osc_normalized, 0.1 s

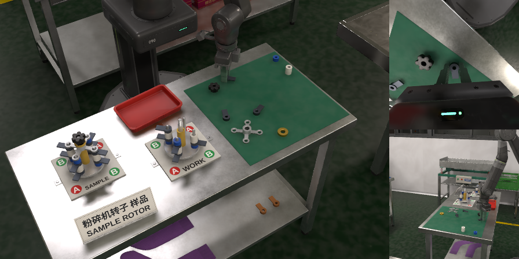R 434 63 726, -1 0 -100, -65 76 0, 24. Base. Camera 1450 -664 1802, -59 35 -73, 54 84 -3

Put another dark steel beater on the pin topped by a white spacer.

[0.000, 0.000, 0.000, 0.000, 0.000, 0.000, 0.77, 0.000, 0.000, 0.000]
